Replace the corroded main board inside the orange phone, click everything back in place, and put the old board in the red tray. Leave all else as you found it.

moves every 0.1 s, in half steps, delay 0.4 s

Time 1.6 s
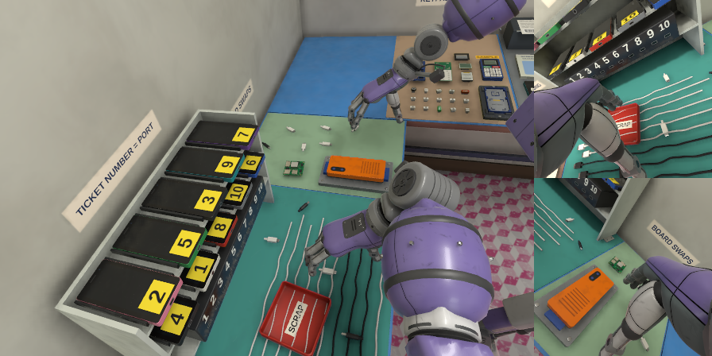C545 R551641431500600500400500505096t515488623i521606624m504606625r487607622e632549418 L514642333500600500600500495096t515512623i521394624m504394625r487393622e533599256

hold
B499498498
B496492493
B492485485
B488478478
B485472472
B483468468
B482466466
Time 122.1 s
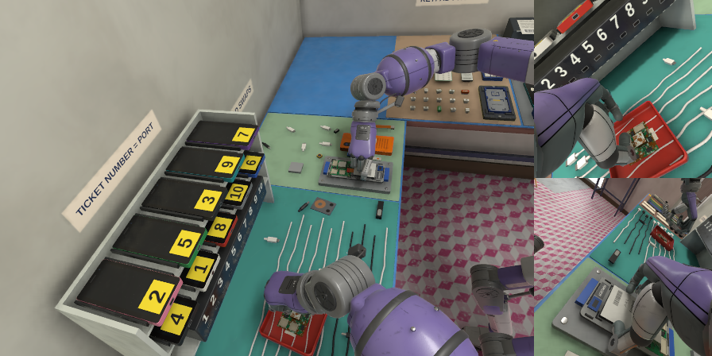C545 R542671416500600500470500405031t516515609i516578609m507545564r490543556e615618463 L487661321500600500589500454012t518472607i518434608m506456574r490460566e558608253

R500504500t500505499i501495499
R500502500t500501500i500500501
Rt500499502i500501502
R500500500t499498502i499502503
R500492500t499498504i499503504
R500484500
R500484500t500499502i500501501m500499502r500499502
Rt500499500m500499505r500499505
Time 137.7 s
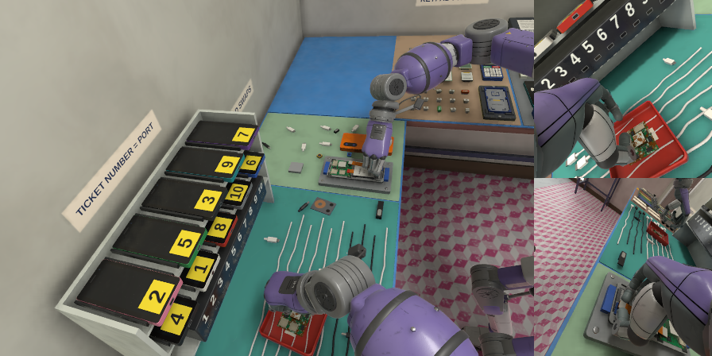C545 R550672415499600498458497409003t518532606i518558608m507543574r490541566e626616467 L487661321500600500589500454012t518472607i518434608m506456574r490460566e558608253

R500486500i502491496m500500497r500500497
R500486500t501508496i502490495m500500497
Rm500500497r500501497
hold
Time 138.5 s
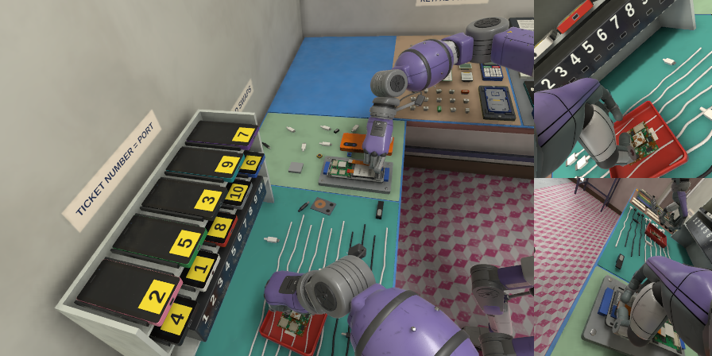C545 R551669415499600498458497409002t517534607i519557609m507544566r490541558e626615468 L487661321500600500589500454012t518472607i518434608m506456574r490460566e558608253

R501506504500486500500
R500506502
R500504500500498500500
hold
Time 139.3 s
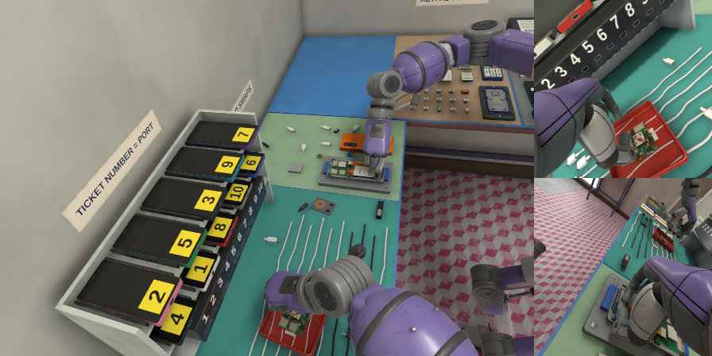C545 R551671416499600498466497406003t518534607i518557609m507545562r489543555e625616467 L487661321500600500589500454012t518472607i518434608m506456574r490460566e558608253

Rt500499500i500501500
Rt500498500i500502500
Rt500497500i500503500
Rt499494500i499508500m500499504r500499504
Rt499490501i498512499m500498507r500499505
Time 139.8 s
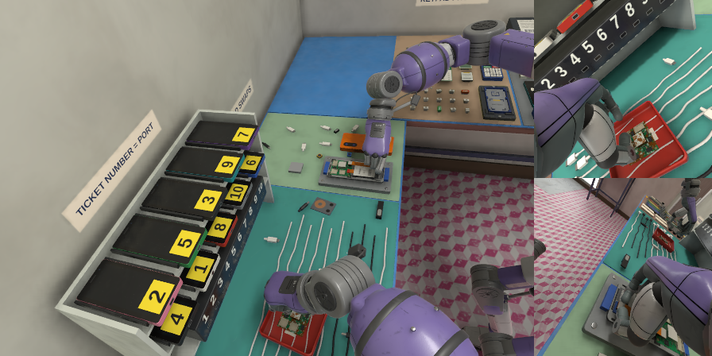C545 R551671416499600498466497406003t518533607i518557609m507545562r489543555e625616467 L487661321500600500589500454012t518472607i518434608m506456574r490460566e558608253

Rt499491500i499512499m500498507r500499506
Ri499507499m499500506r501499505
Rt500499499m499500505r501499505
hold
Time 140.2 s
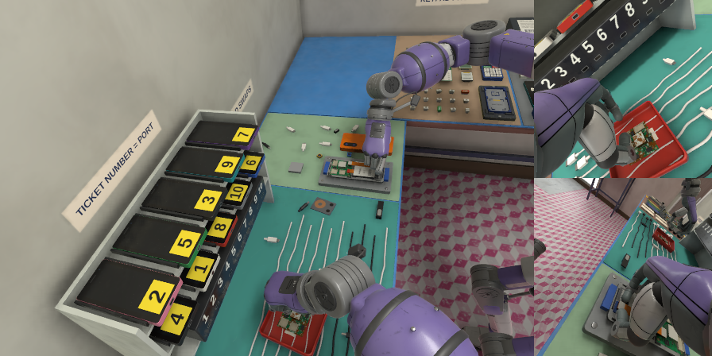C545 R551671416499600498466497406007t518531607i518560609m507545563r489543556e625616467 L487661321500600500589500454012t518472607i518434608m506456574r490460566e558608253

Rm500500502
hold
hold
hold
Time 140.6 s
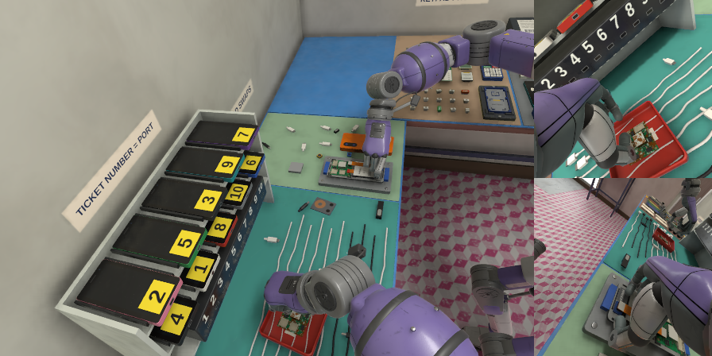C545 R551671416499600498466497406022t517521607i517572608m506543572r490541564e625616467 L487661321500600500589500454012t518472607i518434608m506456574r490460566e558608253

hold
R500496500
R500486500
R498480501500512500500
R493486504500534500500
R490494506500554500500
R488498505500566498500e529482509
R488498505500572498500
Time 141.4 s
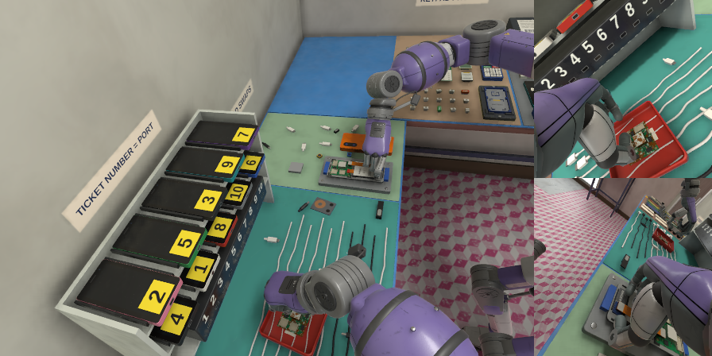C545 R551670416499600498466497406022t517521606i517573608m506543574r490541565e625616467 L487661321500600500589500454012t518472607i518434608m506456574r490460566e558608253

R486500507500576500500
R488502505500574500500
R486500505500574500500
R486498507500574500500
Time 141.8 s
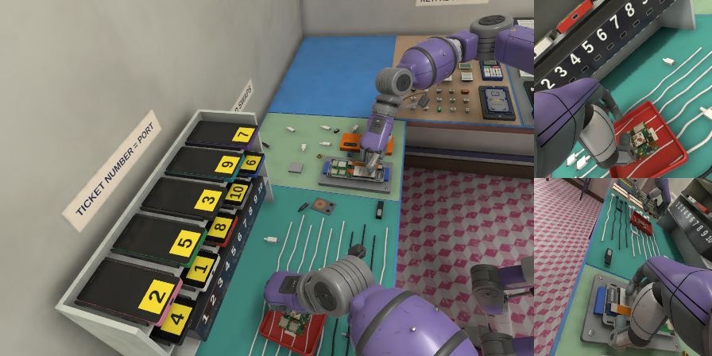C545 R549668417499600498437498422022t517521606i517573608m506543574r490541565e629613469 L487661321500600500589500454012t518472607i518434608m506456574r490460566e558608253

R484498506500576500500
R484500506500576500500
R484500506500576500500e450514485
R488502507500566500500
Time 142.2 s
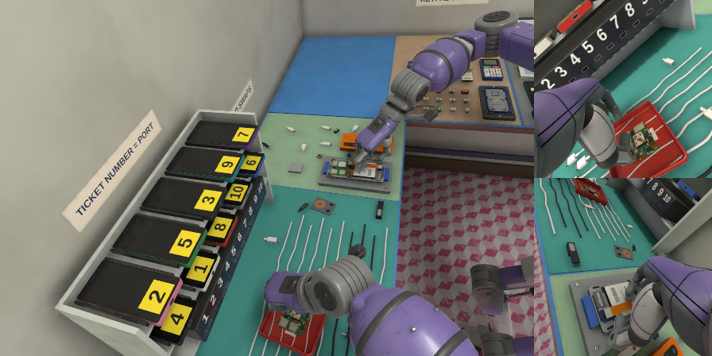C545 R546668419499600499406499465022t517521606i517573608m506543574r490541565e631613469 L487661321500600500589500454012t518472607i518434608m506456574r490460566e558608253

R491506504502546500500
R496510501502526499500
hold
R500502500500502500500
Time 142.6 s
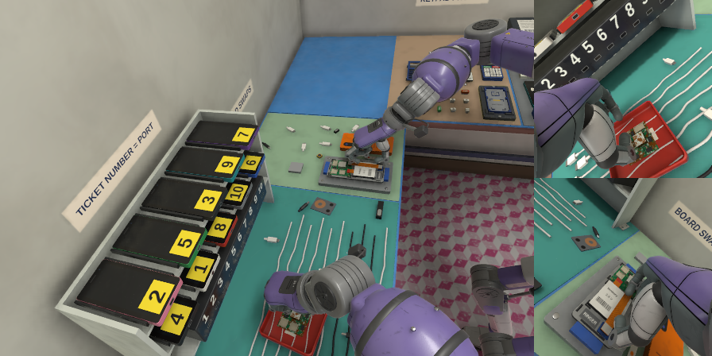C545 R543668420499600500402499518022t517521606i517573608m506543574r490541565e624616467 L487661321500600500589500454012t518472607i518434608m506456574r490460566e558608253

hold
hold
R500506500
R500510500
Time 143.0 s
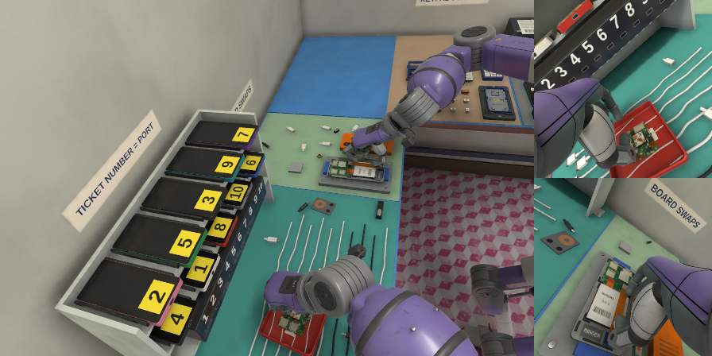C545 R542669420499600501408499540022t517521606i517573608m506543574r490541565e619618465 L487661321500600500589500454012t518472607i518434608m506456574r490460566e558608253

R500512500
R500512500
R502516500
R502518500t500500501
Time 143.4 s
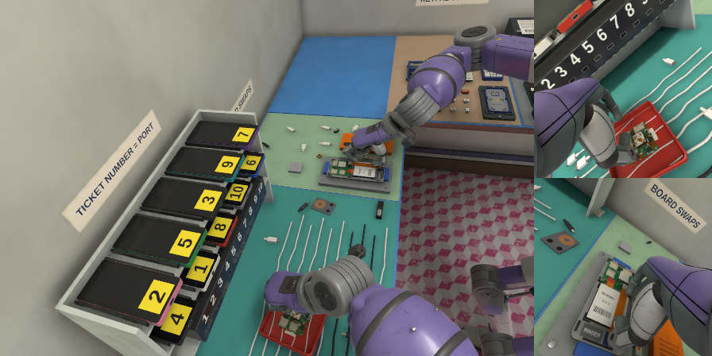C545 R542669421499600501408499540022t517521606i517573608m506543574r490541565e619618465 L487661321500600500589500454012t518472607i518434608m506456574r490460566e558608253

hold
Ri500500502
Rt500499502
hold
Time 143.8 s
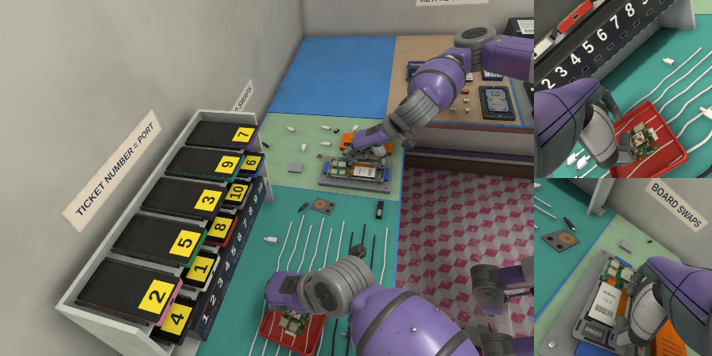C545 R542671421499600501408498540021t517522606i517572607m506543574r490541565e619619465 L487661321500600500589500454012t518472607i518434608m506456574r490460566e558608253

R502514500t500502501i500498501
R502500500t500504501i500496501
R503482497
R501470482t501504500i501495500
R502466459500496500500
R504478429501494502500t500502500i500497500e452500480
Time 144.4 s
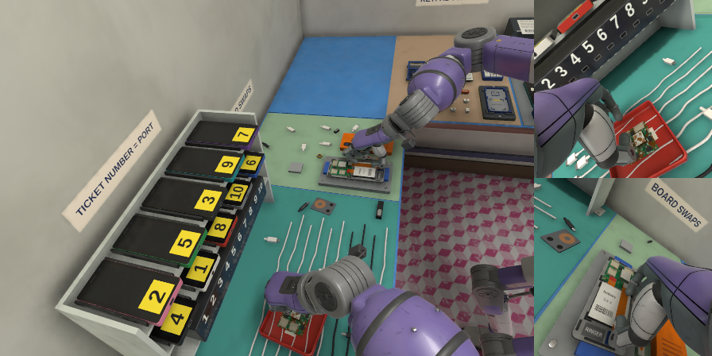C545 R542671420499600500408499540021t517522606i517572607m506543574r490541565e619619465 L487661321500600500589500454012t518472607i518434608m506456574r490460566e558608253

R504492404501492502500t500502500e434510467
R504500386501490502500t500501500i499500500e420520451
R505502382501490502500t501507497i502491496m500500499r500500499e414524439
R505502400501492502500t500501500i500499500m500500501r500500501e428520443
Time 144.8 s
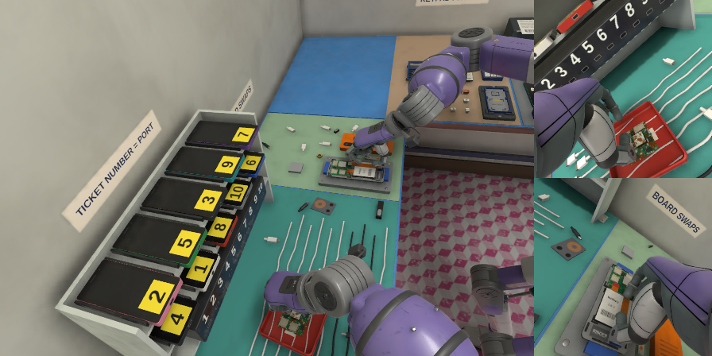C545 R543665415499600500408499539013t517526606i518566608m506543574r490541565e616618464 L487661321500600500589500454012t518472607i518434608m506456574r490460566e558608253

R504504427m500500501e449516456
R503516457500498502500
R501526480
R499518496i500501500
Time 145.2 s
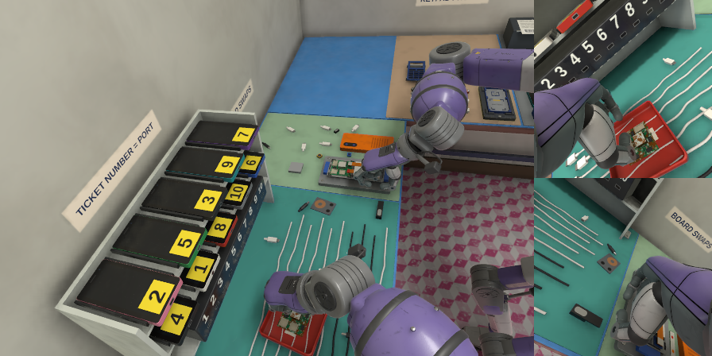C545 R543665392497600502405496532006t518531605i518561606m506543573r490541565e601622454 L487662321500600500589500454012t518472607i518434608m506456574r490460566e558608253

hold
hold
R500500500500498500500
hold
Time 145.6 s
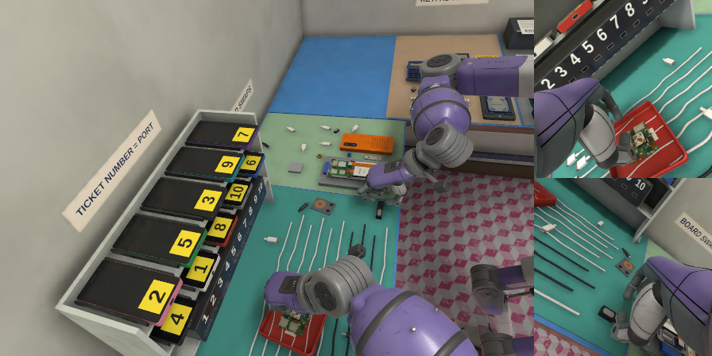C545 R544668384496600502405495531010t517529607i518564608m506543575r490541566e594625447 L487661321500600500589500454012t518472607i518434608m506456574r490460566e558608253

hold
R502514500500502500500
R504526501500504500500
R504532501
R502530500500502500500
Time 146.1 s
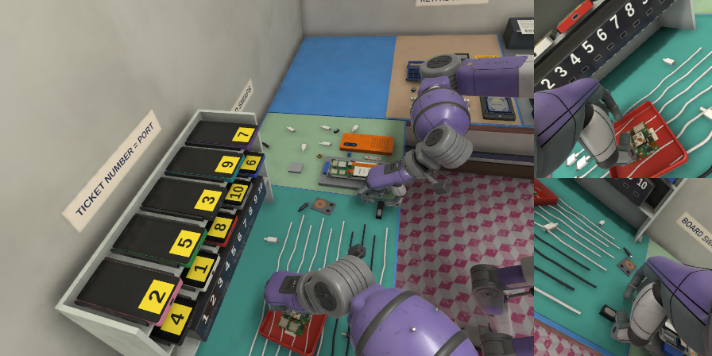C545 R544669384496600502405495530010t517529607i518565608m506543575r490541566e594626447 L487661321500600500589500454012t518472607i518434608m506456574r490460566e558608253

R500524502
R500518500
R500510500
hold
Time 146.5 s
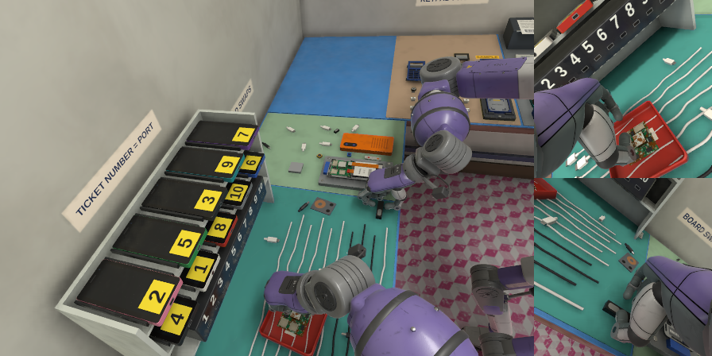C545 R544673384496600502405495532010t517529607i518565608m506543575r490541566e595628447 L487661321500600500589500454012t518472607i518434608m506456574r490460566e558608253

hold
R500500500
Rt500503500i500497500
Rt500505500i500495500
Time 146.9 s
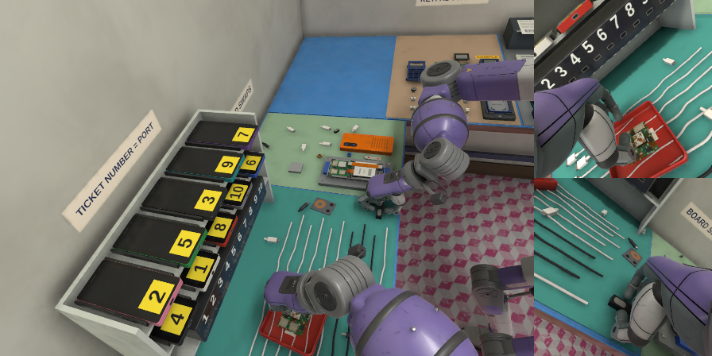C545 R544677384496600502406496533010t517529607i518565608m506543575r490541566e595630447 L487661321500600500589500454012t518472607i518434608m506456574r490460566e558608253

R500502500i500495500
Ri501495500
Ri501495500
Rt500499499i500498499m500500499r500500499
Rt501503497i501496497m500500497r500500497
Rt501507496i501494496
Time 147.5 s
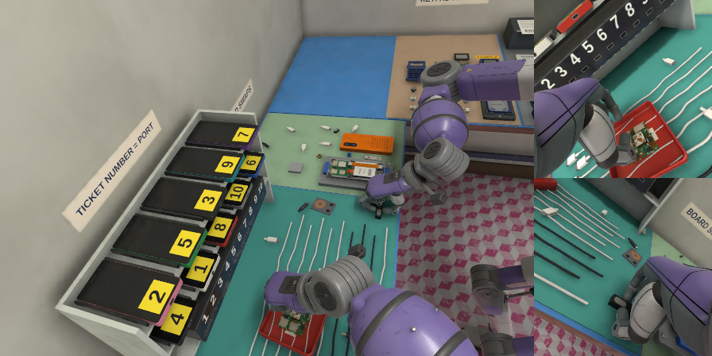C545 R544677384496600502406495533004t517533607i518561608m506543575r490541566e596630447 L487661321500600500589500454012t518472607i518434608m506456574r490460566e558608253

Rm500500497r500500497
R500498500t501508497i501492496m500500497r500500497
R500490500m500500497r500500497
R500478500m500500497r500500497e493484502
